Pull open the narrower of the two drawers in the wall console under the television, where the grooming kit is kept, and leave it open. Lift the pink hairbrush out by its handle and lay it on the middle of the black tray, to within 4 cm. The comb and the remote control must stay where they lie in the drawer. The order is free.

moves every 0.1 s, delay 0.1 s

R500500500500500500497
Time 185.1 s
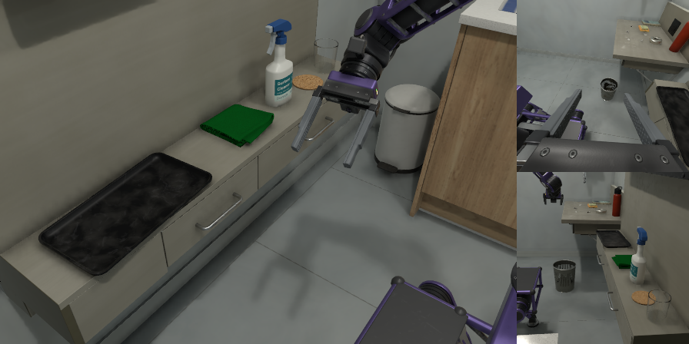C538 R530610400457554428415503553080e600523390

R497506504503501500500
R492515509506502499494
R485527516511503499500
R478539524517505498492
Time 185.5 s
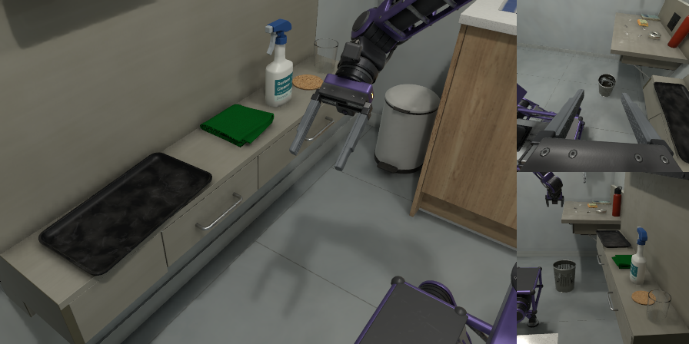C538 R526617404456561434416498555071e598524392

R474546529521507498500
R473549532522507498494
R472550534522507498500
R471551534522507498493
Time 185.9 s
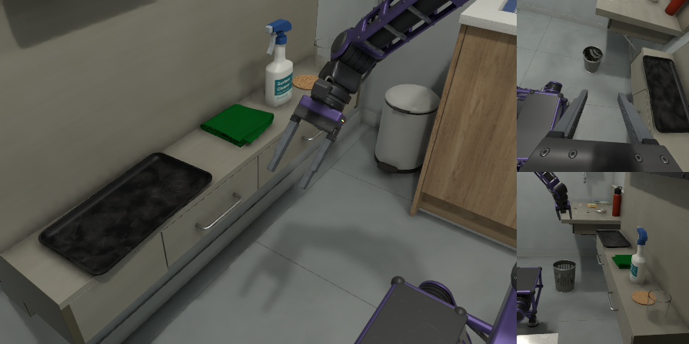C538 R516635415453577457421485559057e593527394

R472550534522507498500
R472549534521507498493
R472548534522507498500
R472547533523507498493
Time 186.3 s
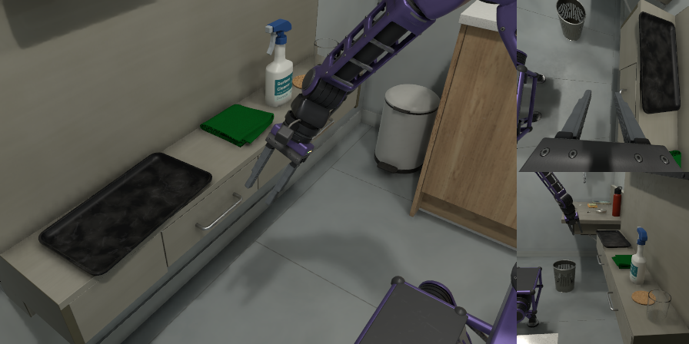C538 R502660432453588492427466559043e577538400

R474543531523508498500
R476539529523508498500
R480531523519506499500
R485522516513504499500
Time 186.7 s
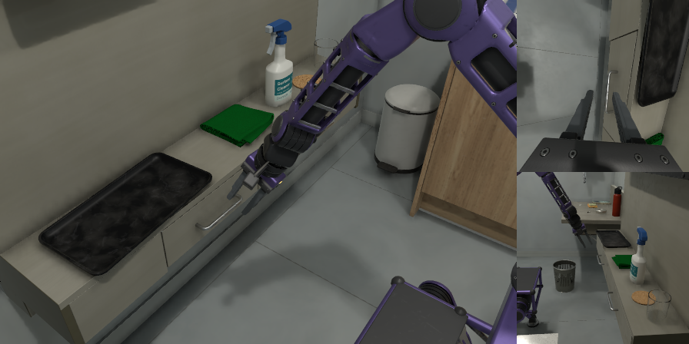C538 R491677444457587525431450553036e563551401

R492512509508503500500
R496504503504501500497
hold
hold
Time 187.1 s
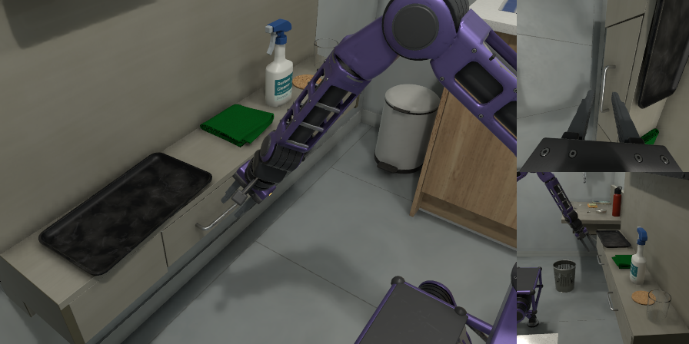C538 R489680447458585532432447550033e559554400

hold
hold
R499506505
R497514511499500500493
R496520517
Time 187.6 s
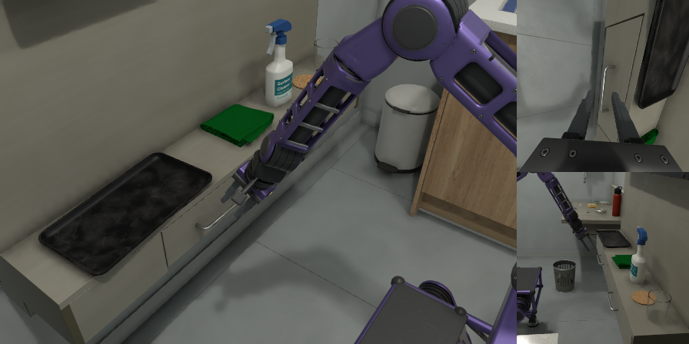C538 R489682448458585532432447550031e559557403

R495523520
R494521516
R494518512
R494516509
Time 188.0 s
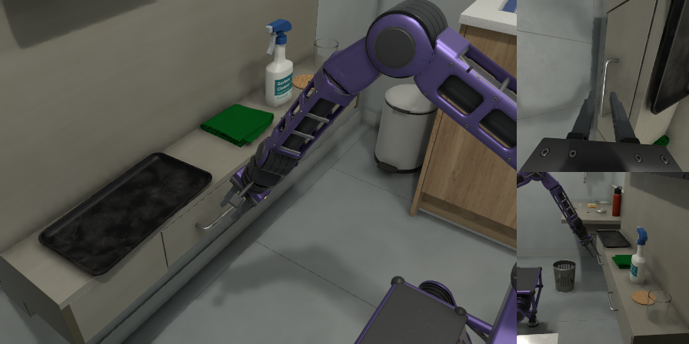C538 R487690455458585531432448551026e557565407

R493516507
R493513505
R494512504
R497507503
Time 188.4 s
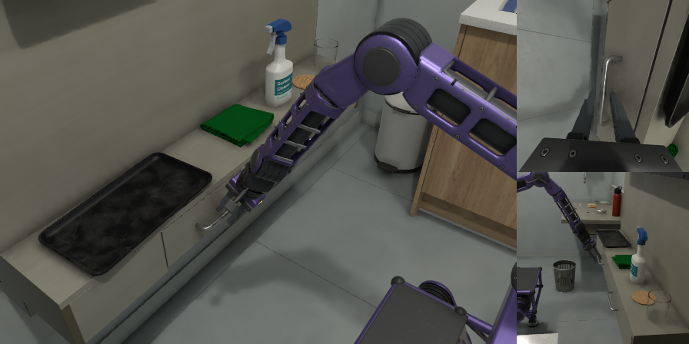C538 R484697458458585531432448551026e554572409

hold
hold
R500500500500500501474
hold
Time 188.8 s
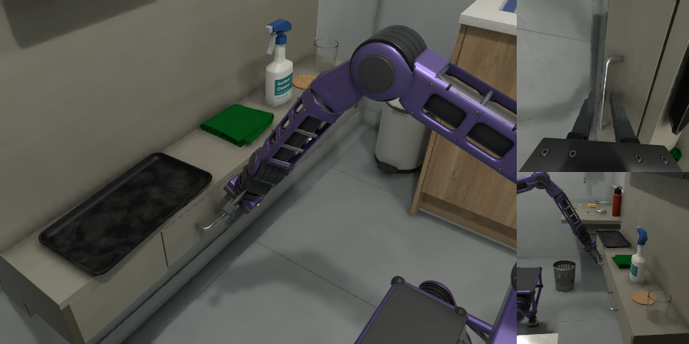C538 R483699459457585531432447551026e554574410

hold
hold
hold
hold
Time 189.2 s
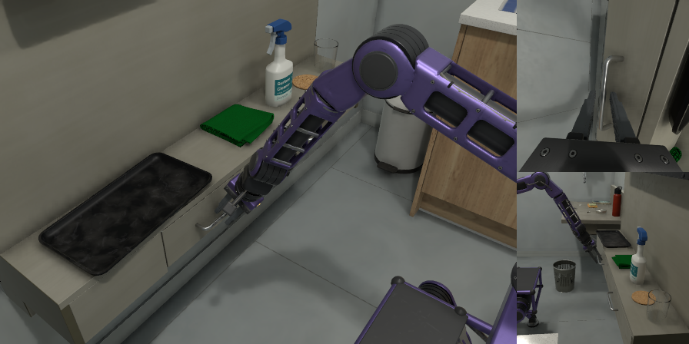C538 R483699459457585531432447551026e554574410

hold
hold
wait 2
R505501496
R512501491
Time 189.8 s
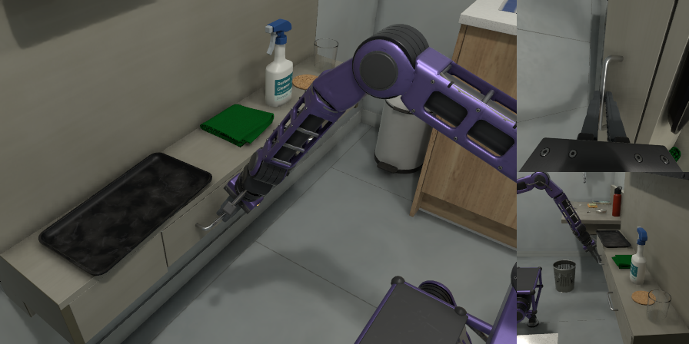C538 R483698459457585531432447550010e554574411

R522501484
R529501479
R535501475
R539501472
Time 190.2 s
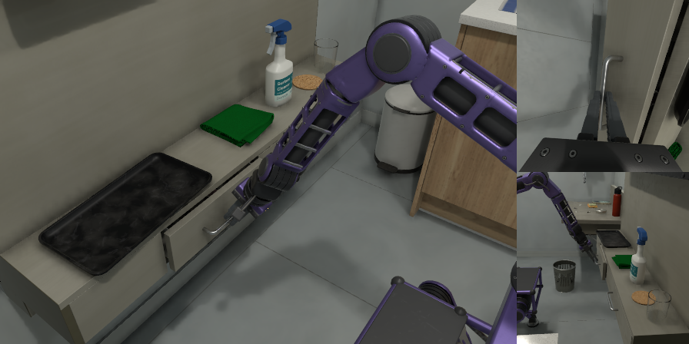C538 R490698454456584532433445550010e564570419

R541501470
R541502471498501498500
R541502471
R542502470
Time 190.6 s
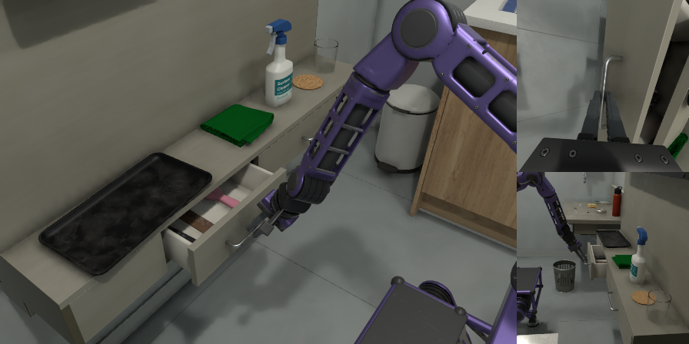C538 R503698444456584532433445550010e572567424

R542502471
R540502472
R536503475
R531503479
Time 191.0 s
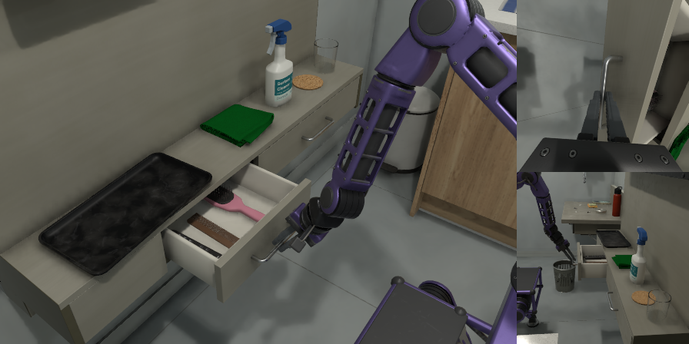C538 R519698431456584533433445550010e580565429

R524503484
R518503489
R513503493
R510503495
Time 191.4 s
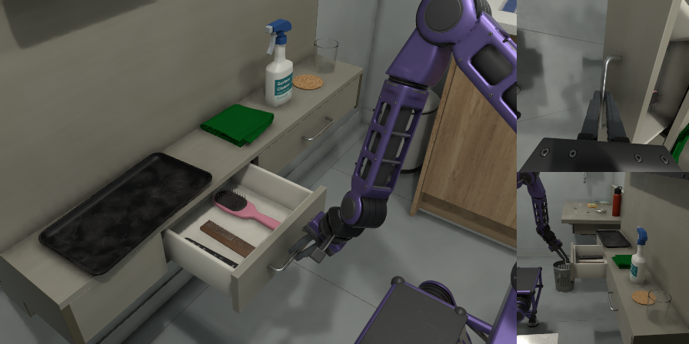C538 R525698427456584532433445550010e581565429

hold
hold
R500500500500500500500
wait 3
R500500500500500500514
hold
hold
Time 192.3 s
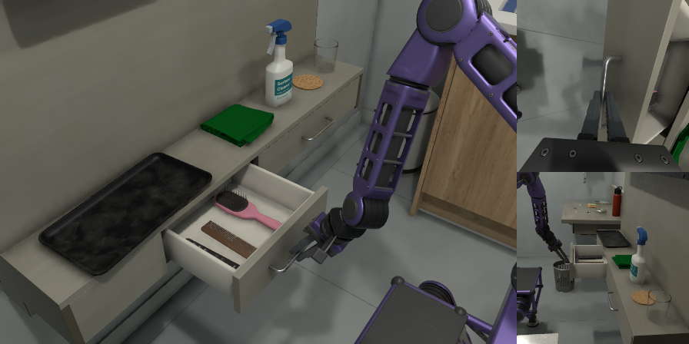C538 R526698427456584532433445550020e581565429

hold
R503497498499500499500
R511491494
R516483492500499498500
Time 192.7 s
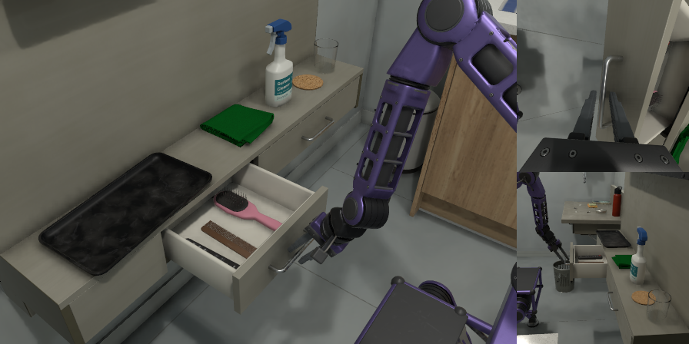C538 R527697426457584532432446550024e582562429

R514474493501496498500
R507468499504491496504
R499468509508483493500
R491471517510477491507
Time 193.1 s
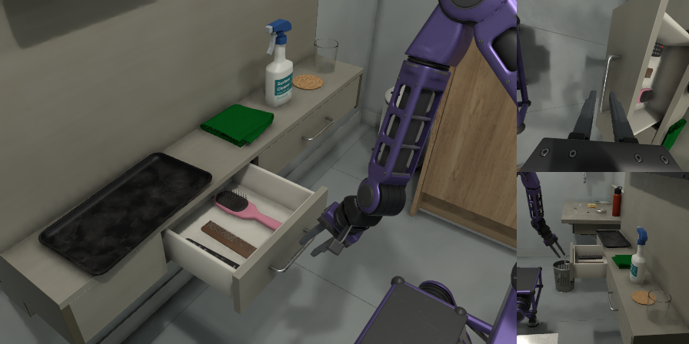C538 R532687424457585531427447544025e586551423

R487475523511474490500
R484480525512473489503
R482486527513472489500
R481492528513472489503
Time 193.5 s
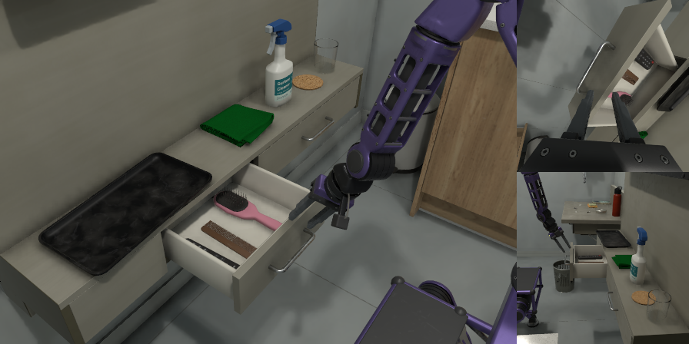C538 R527676433459586529410456504035e585539409

R481500528512473489500
R480506528512473489504
R479512530513472490500
R480515529512473490503
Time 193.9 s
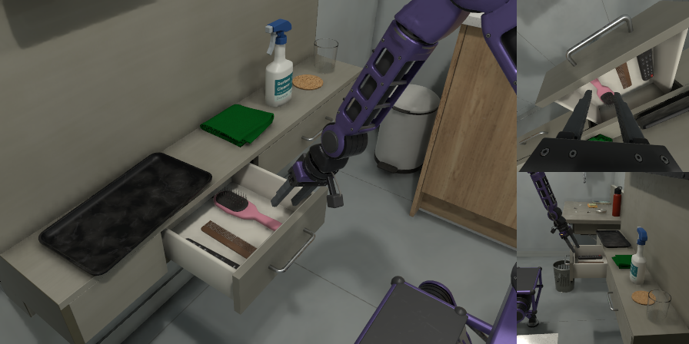C538 R517675447461588529415478453042e575544407

R482517527511475491500
R484515522510479493500
R489511516507486495500
R493506509504492497500
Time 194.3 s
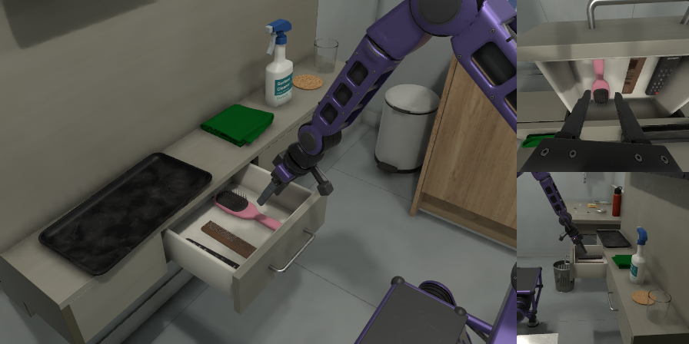C538 R509682458462588529435498424045e569552411

R497502504
R499501501500499500500
R500500500
hold
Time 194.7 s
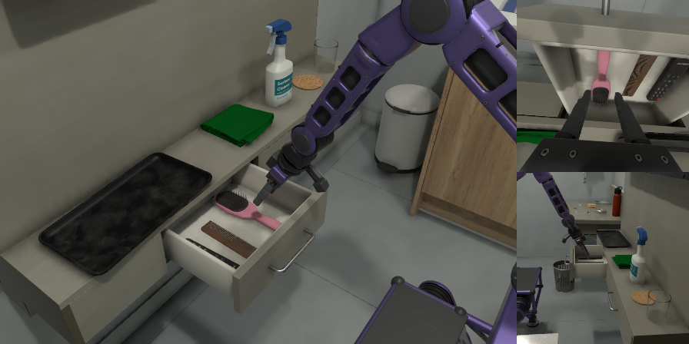C538 R508683460463588529440500420045e569554411

R500503499
R501513500
R502523501
R503530501
